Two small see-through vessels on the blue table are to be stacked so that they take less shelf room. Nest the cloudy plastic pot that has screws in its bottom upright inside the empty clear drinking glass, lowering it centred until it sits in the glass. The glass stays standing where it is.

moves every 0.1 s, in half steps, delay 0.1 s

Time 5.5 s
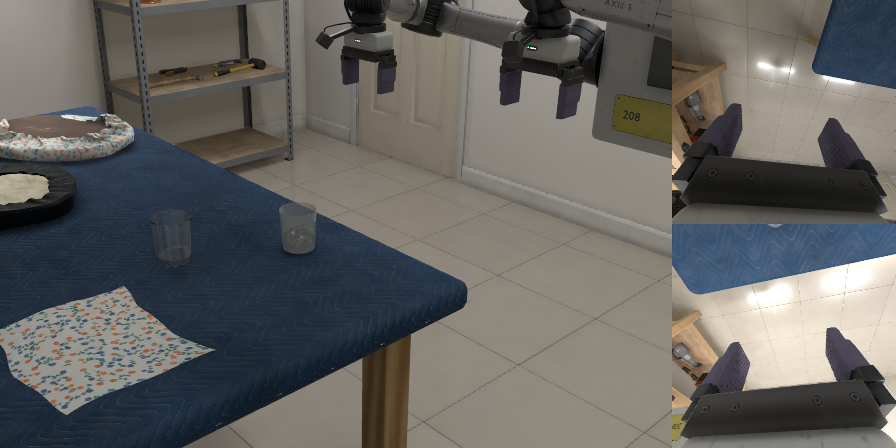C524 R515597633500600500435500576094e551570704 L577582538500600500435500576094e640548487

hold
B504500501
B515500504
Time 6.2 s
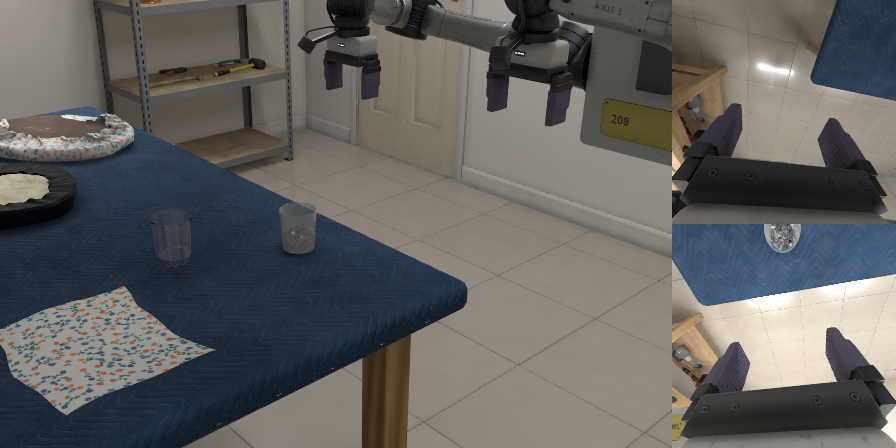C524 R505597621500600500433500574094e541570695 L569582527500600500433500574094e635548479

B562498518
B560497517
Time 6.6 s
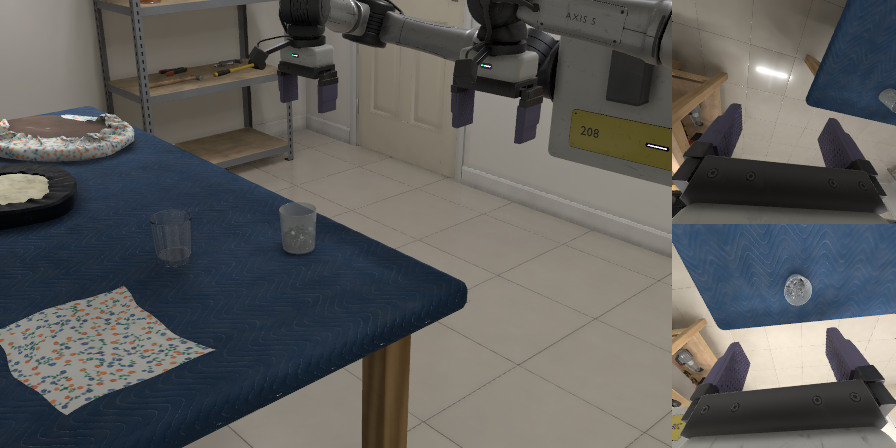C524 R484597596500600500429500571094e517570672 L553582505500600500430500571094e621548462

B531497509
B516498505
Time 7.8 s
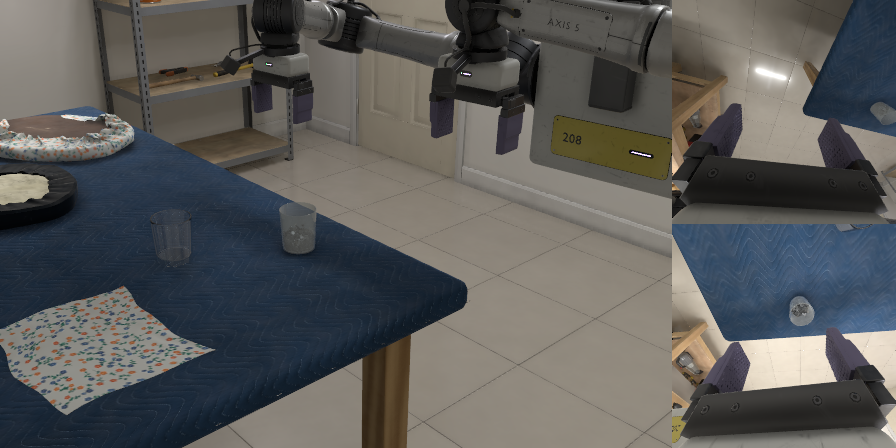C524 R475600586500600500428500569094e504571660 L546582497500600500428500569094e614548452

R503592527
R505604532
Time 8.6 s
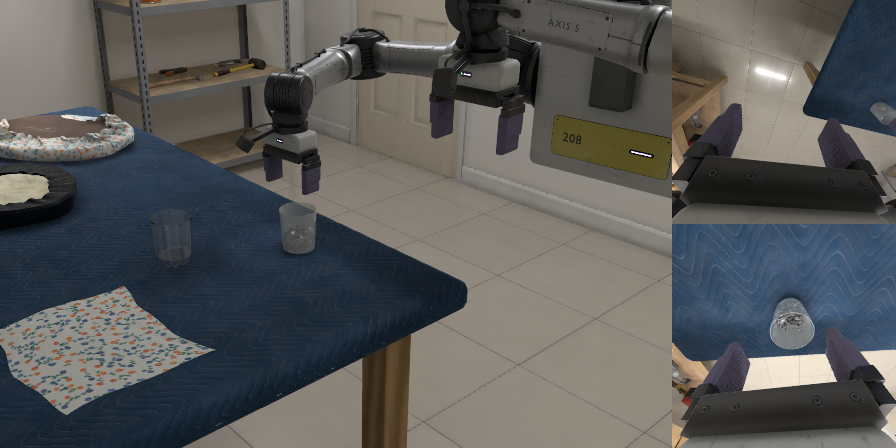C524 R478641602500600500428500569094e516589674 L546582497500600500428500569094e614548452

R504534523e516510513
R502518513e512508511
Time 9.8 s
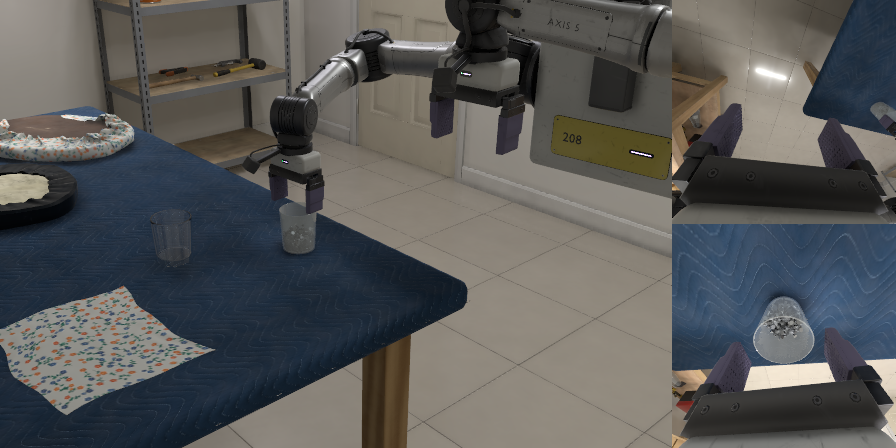C524 R480651606500600500428500569091e518589676 L546582497500600500428500569094e614548452

R500524500
hold
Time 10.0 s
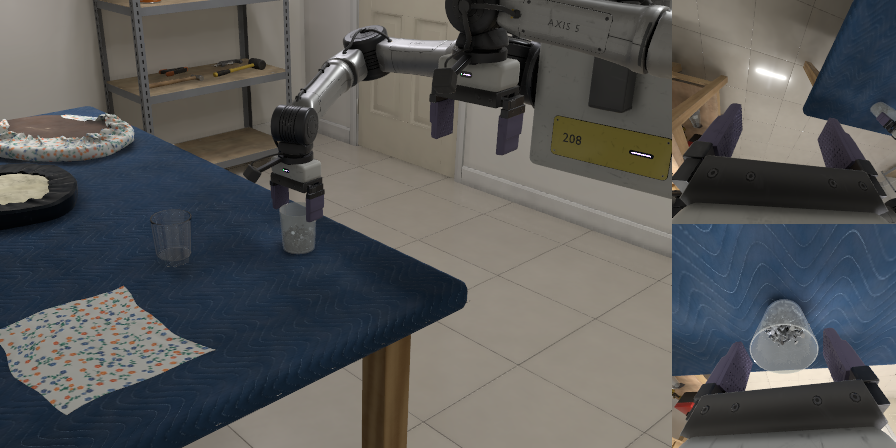C524 R480655606500600500428500569088e517588675 L546582497500600500428500569094e614548452

hold
R500500500500500500497
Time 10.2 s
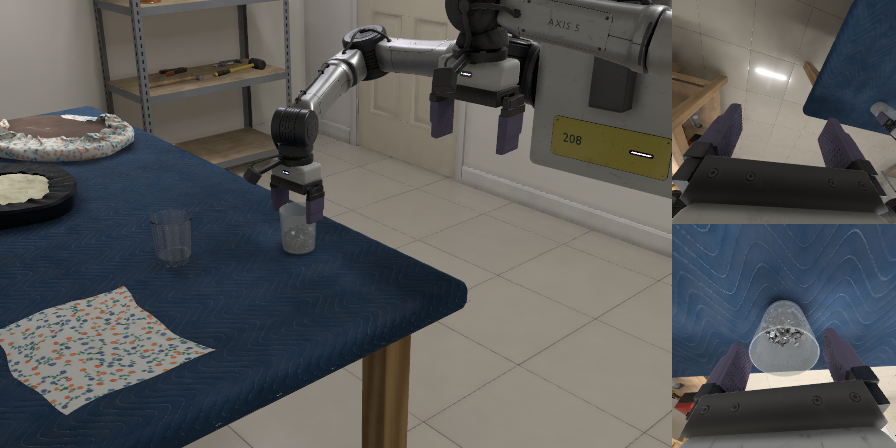C524 R480655606500600500428500569088e517588675 L546582497500600500428500569094e614548452

hold
R500500500500500500497
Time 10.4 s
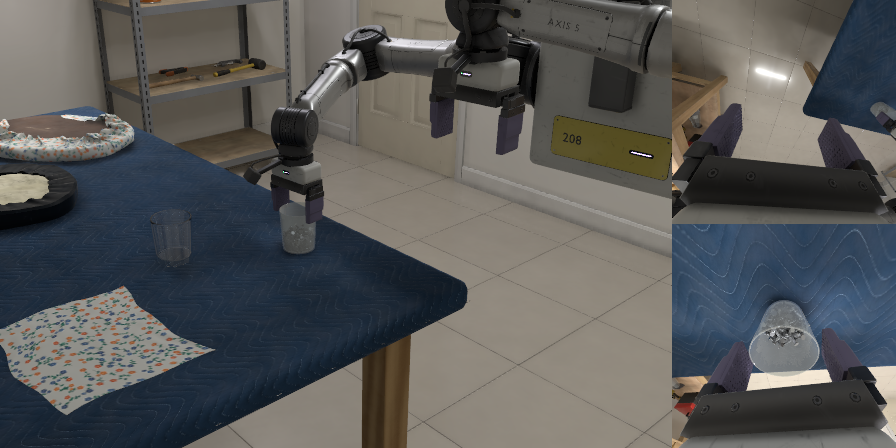C524 R480655606500600500428500569085e517588675 L546582497500600500428500569094e614548452

hold
R500500500500500500497
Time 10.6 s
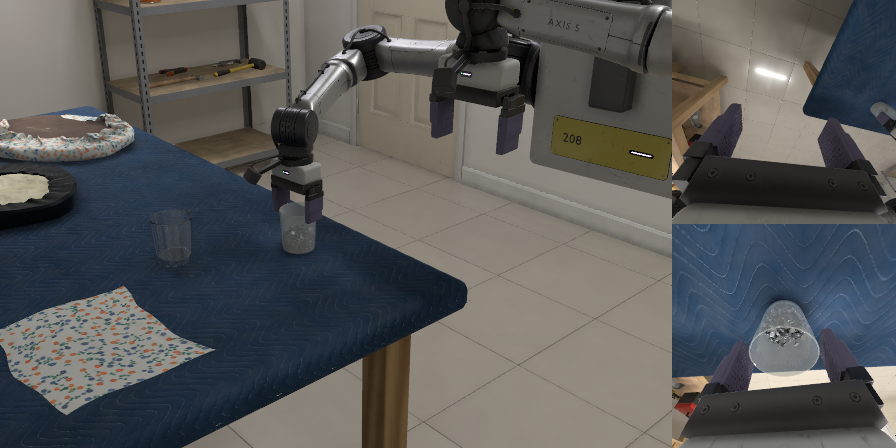C524 R480655606500600500428500569082e517588675 L546582497500600500428500569094e614548452

hold
R500500500500500500497
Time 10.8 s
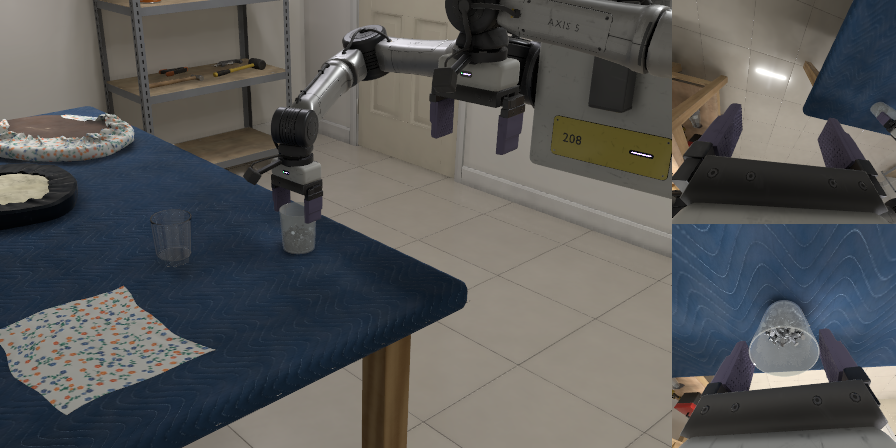C524 R480655606500600500428500569079e517588675 L546582497500600500428500569094e614548452

hold
R500500500500500500497
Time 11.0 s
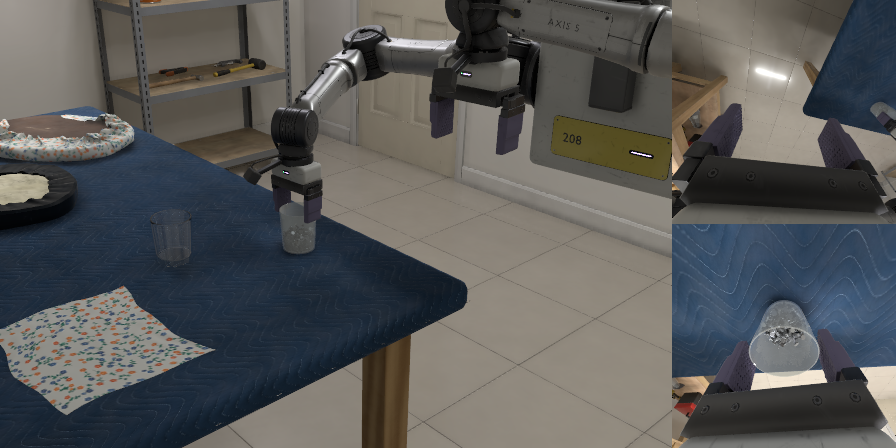C524 R480655606500600500428500569076e517588675 L546582497500600500428500569094e614548452

hold
hold
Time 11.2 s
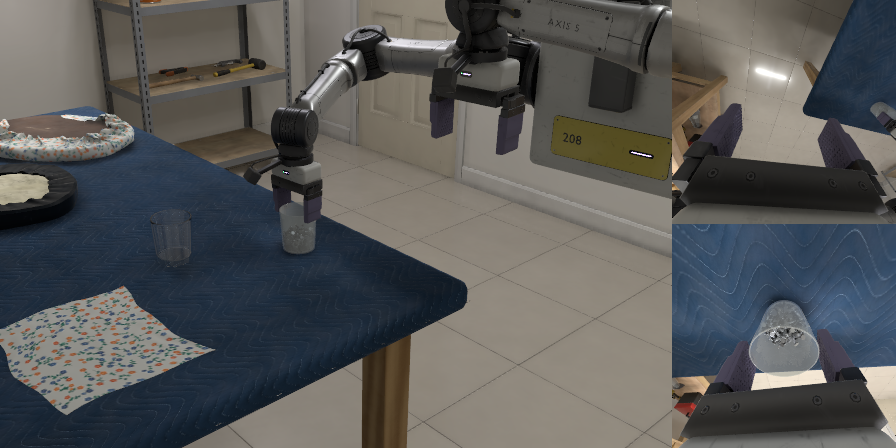C524 R480655606500600500428500569075e517588675 L546582497500600500428500569094e614548452

hold
R500480500
R498458499
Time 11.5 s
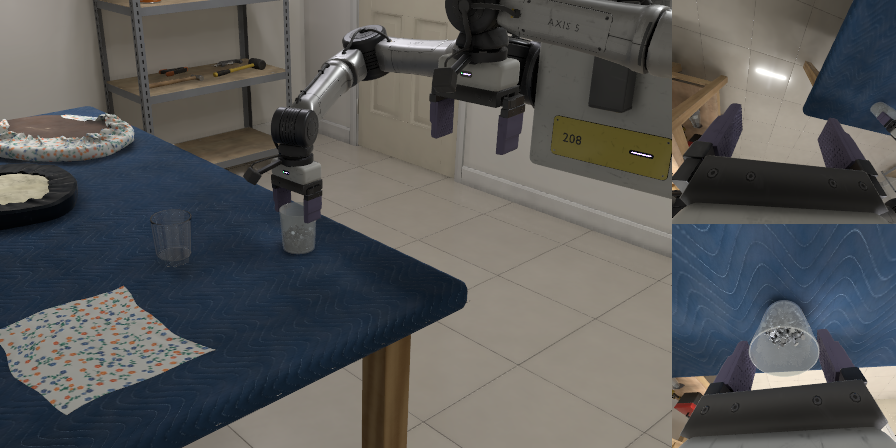C524 R480655606500600500428500569075e517588675 L546582497500600500428500569094e614548452

R492430498
R483410498
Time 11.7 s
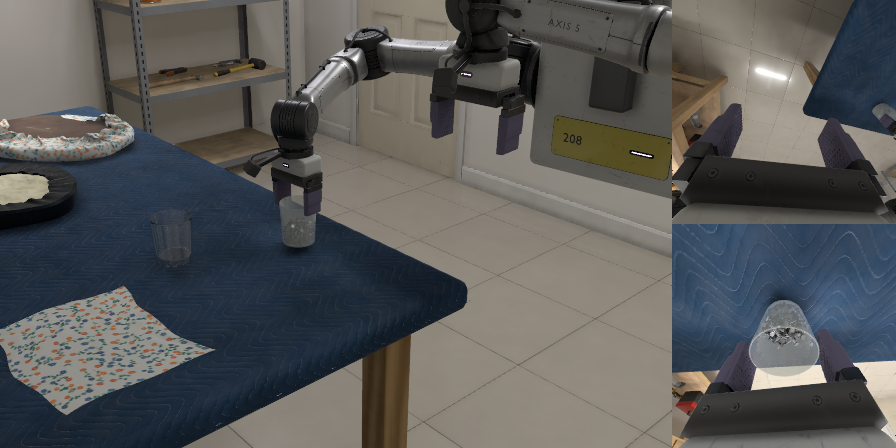C524 R479650606500600500428500569075e518588676 L547582497500600500428500569094e614548452

R467404493
R449410488
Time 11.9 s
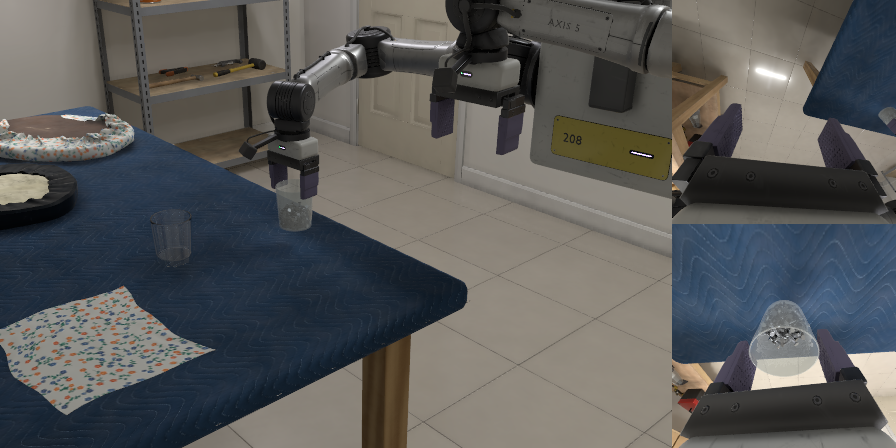C524 R477640606500600500428500569075e518587676 L546582497500600500428500569094e614548452

R427428483
R410448478
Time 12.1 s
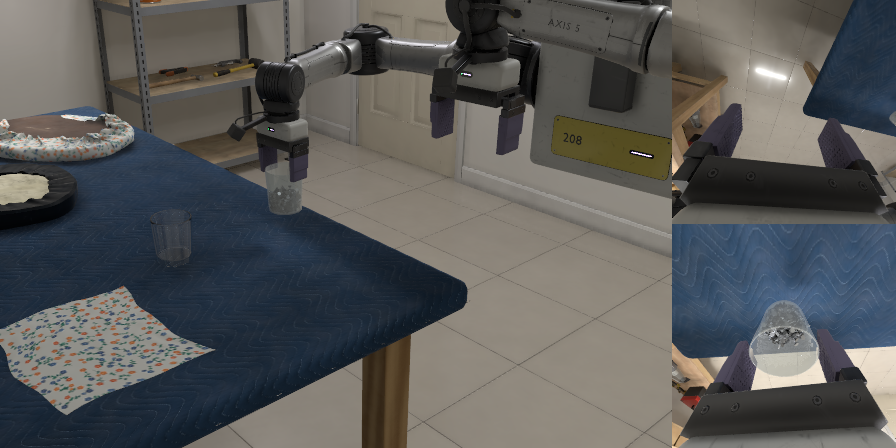C524 R472631604500600500428500569075e516586674 L546582497500600500428500569094e614548452

R399470477
R394486476
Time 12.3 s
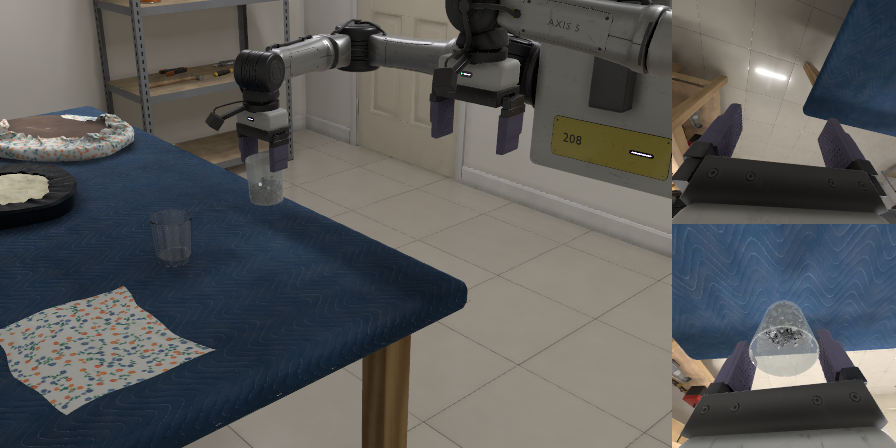C524 R462627602500600500428500569075e511583669 L546582497500600500428500569094e614548452

R394496476
R393498475e454468425
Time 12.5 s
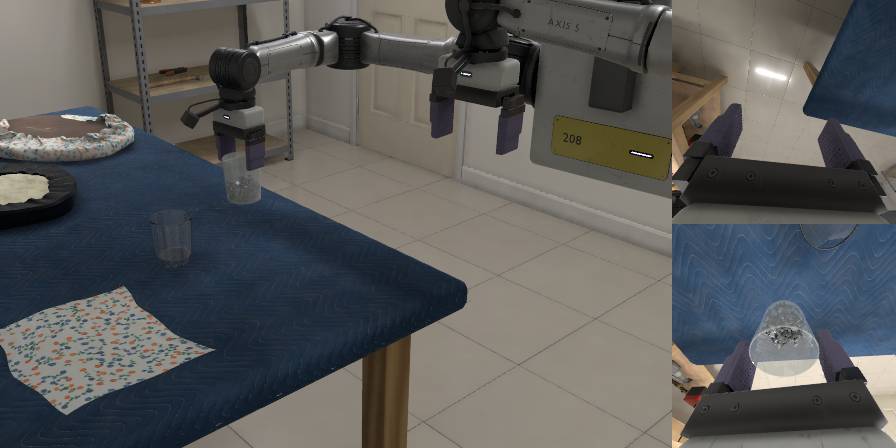C524 R451626600501600500428500569075e506580663 L546582497500600500428500569094e614548452

R393500475499500502500e454468418
R394498476
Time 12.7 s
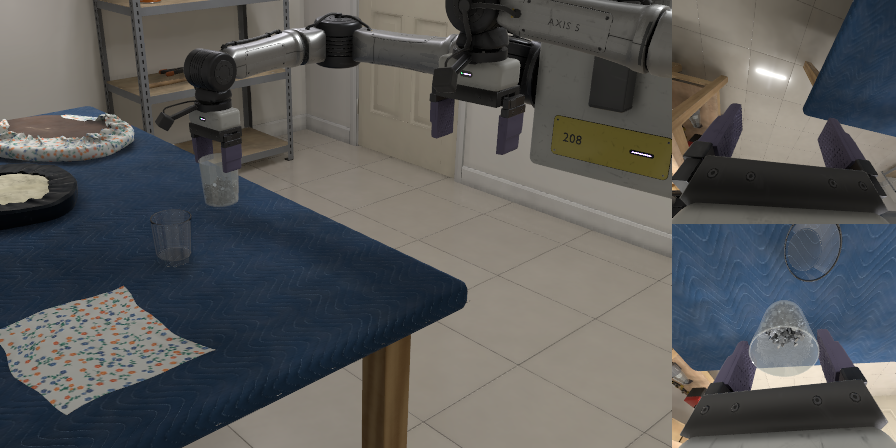C524 R437626597501600500428501569075e498575651 L546582497500600500428500569094e614548452

R410502481
R427506483
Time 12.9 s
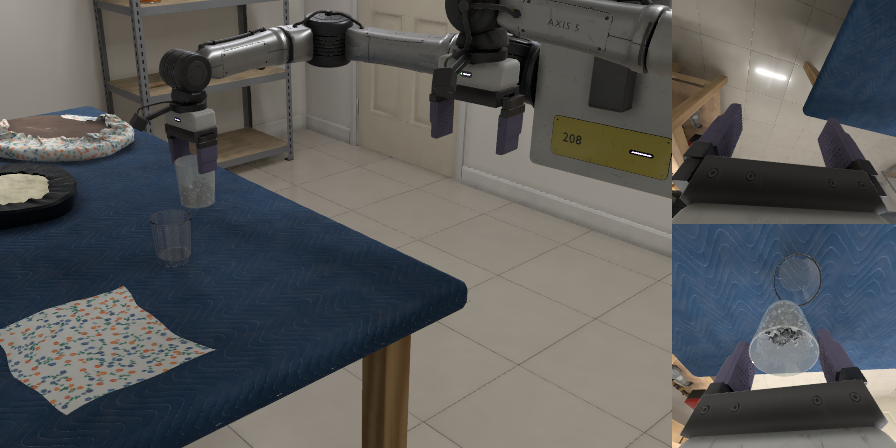C524 R429626595501600500428501569075e496574646 L546582497500600500428500569094e614548452

R448508490
R467508493
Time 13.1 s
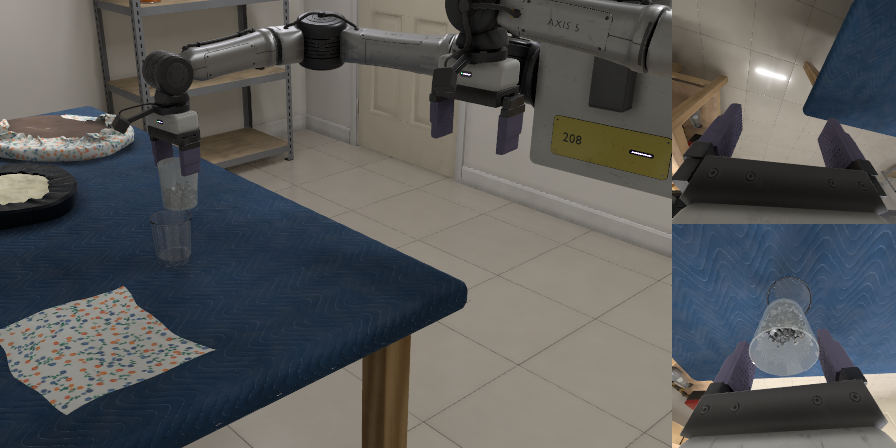C524 R422626594501600500428501569075e492574638 L546582497500600500428500569094e614548452

R480506498
R487504500
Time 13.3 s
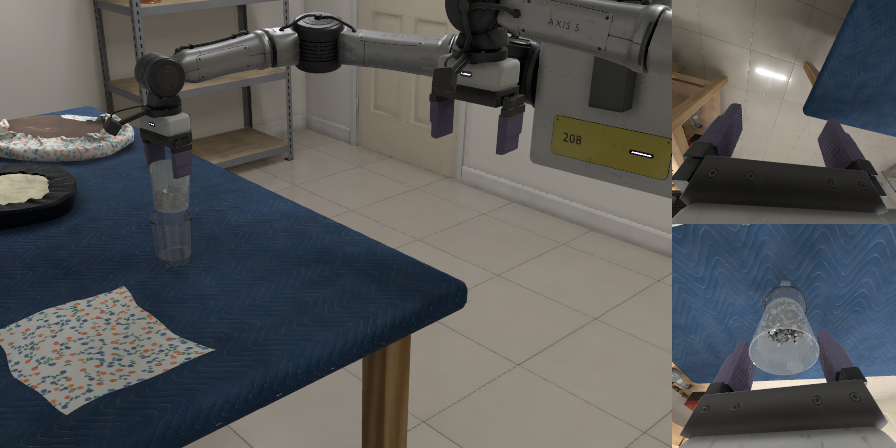C524 R419627593500600500428501569075e491574634 L546582497500600500428500569094e614548452

R493502501
hold
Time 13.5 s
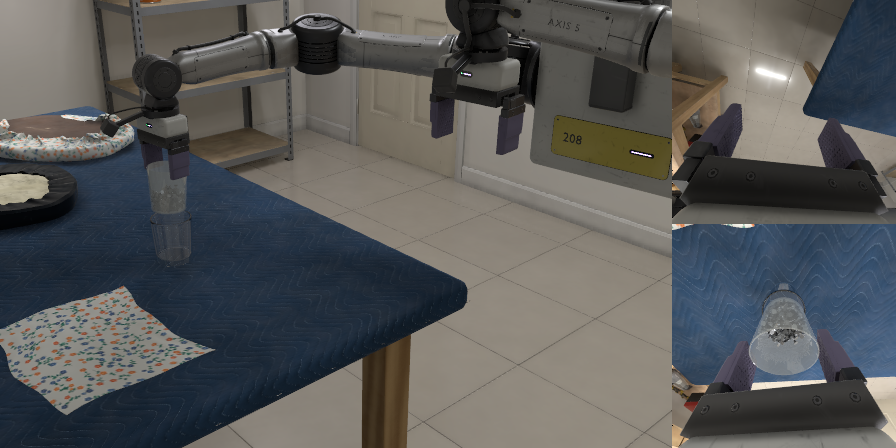C524 R418628593500600500428500569075e490574632 L546582497500600500428500569094e614548452

hold
hold
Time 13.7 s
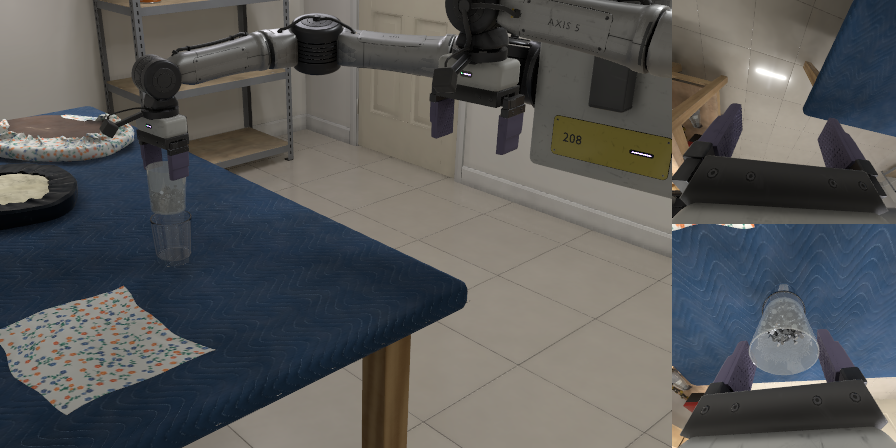C524 R418628593500600500428500569075e490574632 L546582497500600500428500569094e614548452

R502510501
R503522499
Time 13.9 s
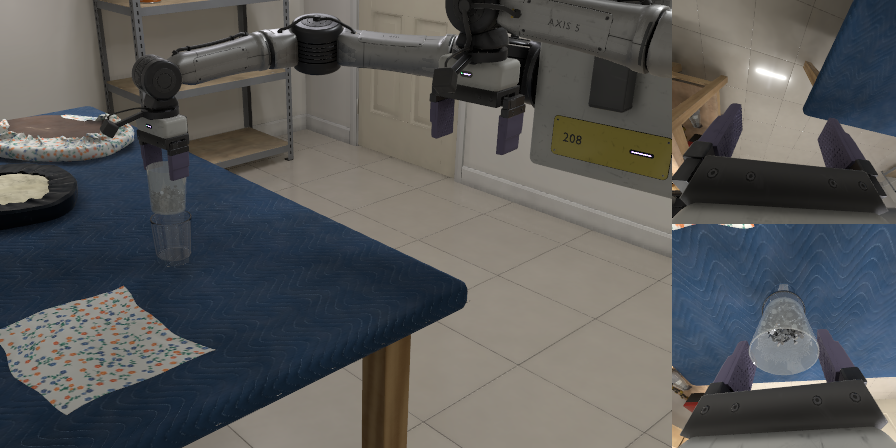C524 R418628593500600500428500569075e490574632 L546582497500600500428500569094e614548452

R503528499
R501528498
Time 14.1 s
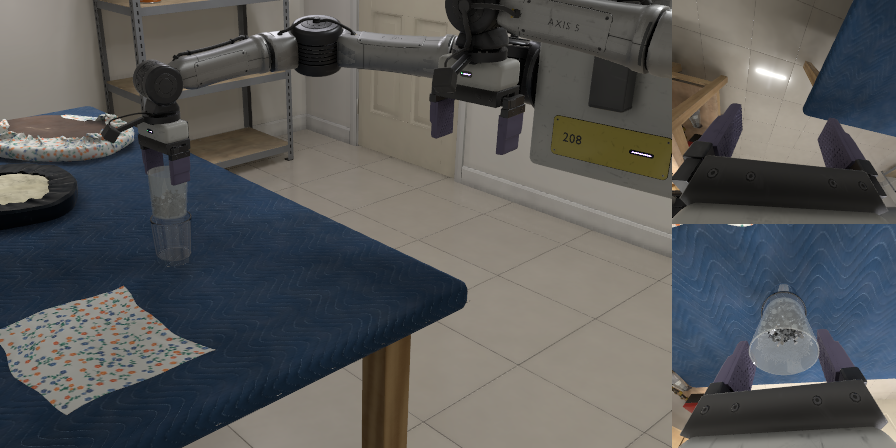C524 R419631593500600500428500569075e490575632 L546582497500600500428500569094e614548452

R500532500
R498536499
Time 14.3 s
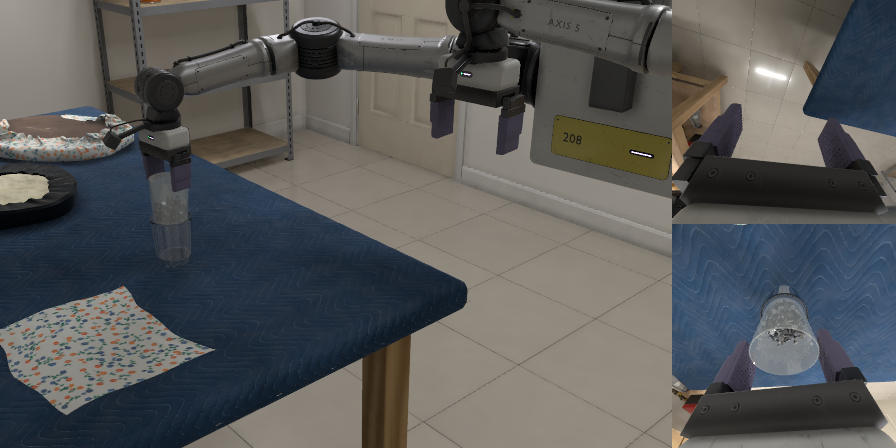C524 R419635593500600500428500569075e490577632 L546582497500600500428500569094e614548452

R498538499
R499538497e497508489
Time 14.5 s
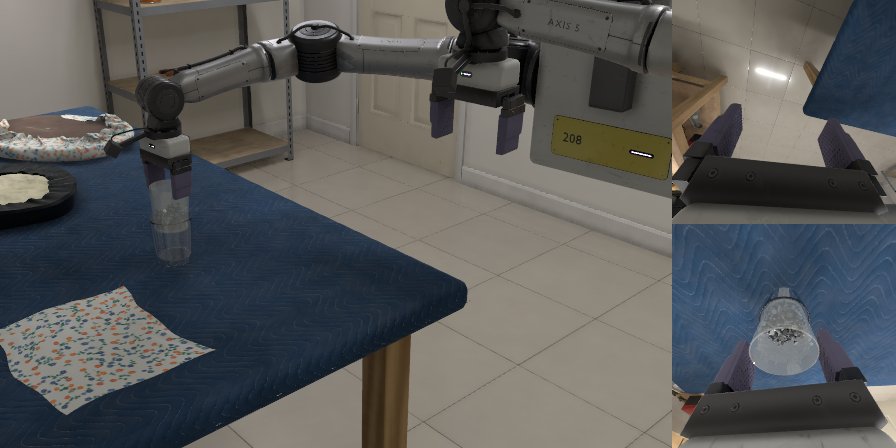C524 R419639593500600500428500569075e490579631 L546582497500600500428500569094e614548452

R498532499
R498526499
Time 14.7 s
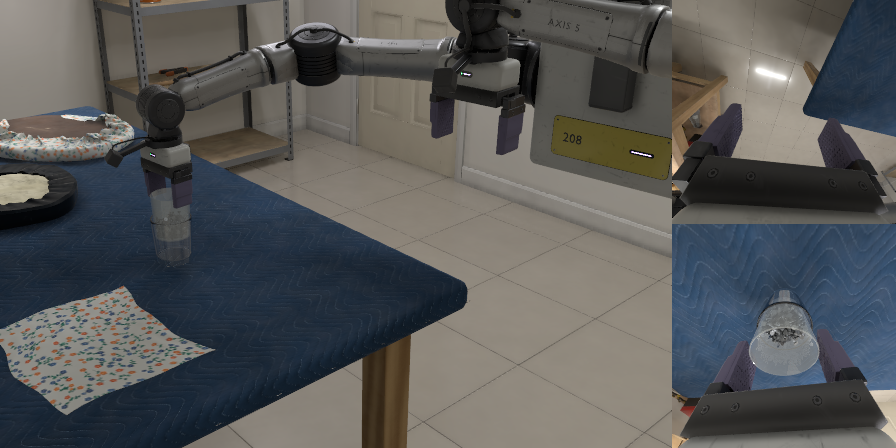C524 R419643593500600500428500569075e489579630 L546582497500600500428500569094e614548452

R500522500
R500520500
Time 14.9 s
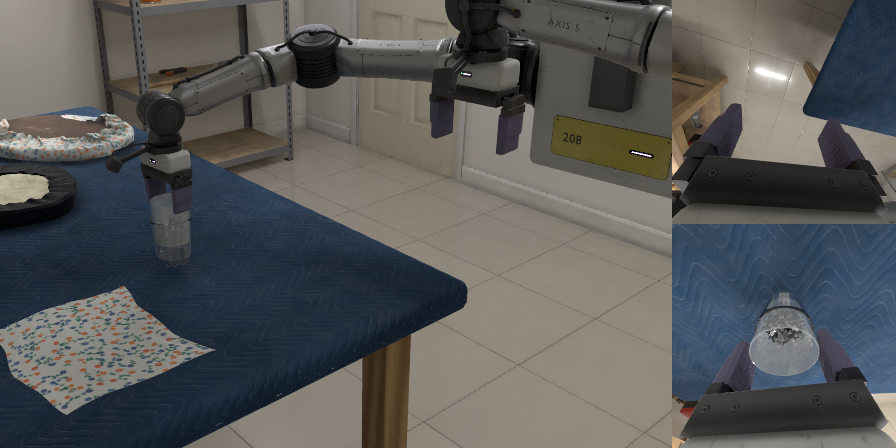C524 R418645593500600500428500569075e489580630 L546582497500600500428500569094e614548452

R500518500
R500518500
